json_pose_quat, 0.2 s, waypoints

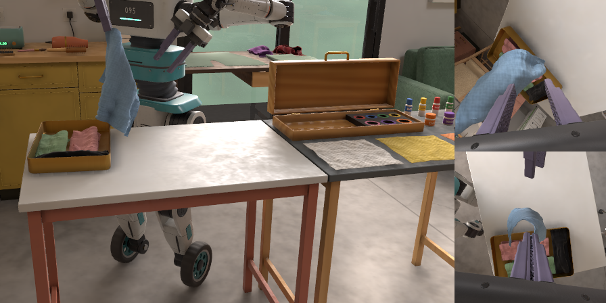R 445 141 404, -10 22 -97, 91 42 0, 2. L 363 298 297, 30 -53 -79, 2 83 -56, 52. Base. Camera 1747 1252 618, -83 -43 -35, -47 88 3
{"right": {"position": [0.445, 0.141, 0.404], "rotation": [0.105, -0.535, -0.836, -0.066], "gripper": 0.002}, "left": {"position": [0.363, 0.298, 0.297], "rotation": [0.150, -0.036, 0.945, -0.289], "gripper": 0.052}, "base": [0.000, 0.000, 0.000]}

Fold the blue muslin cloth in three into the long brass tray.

{"right": {"gripper": 0.000}, "left": {"position": [0.362, 0.298, 0.296], "rotation": [0.151, -0.029, 0.945, -0.287]}}
